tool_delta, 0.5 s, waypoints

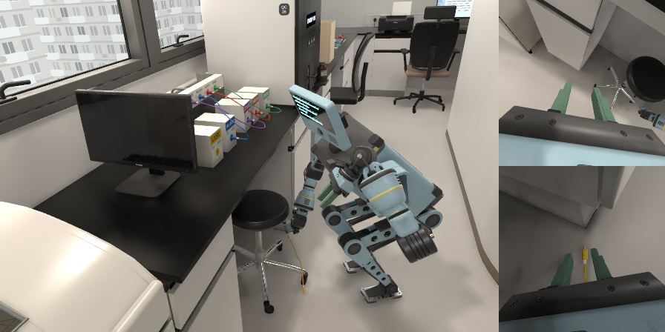R 179 1433 1861, -22 79 57, 94 2 33, 34. L 215 686 1050, -62 79 0, 0 0 100, 38. Base. Camera 1504, -3 45 89, 100 6 0

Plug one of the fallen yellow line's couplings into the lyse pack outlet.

R489503528498500502500 L500500500 B500500500
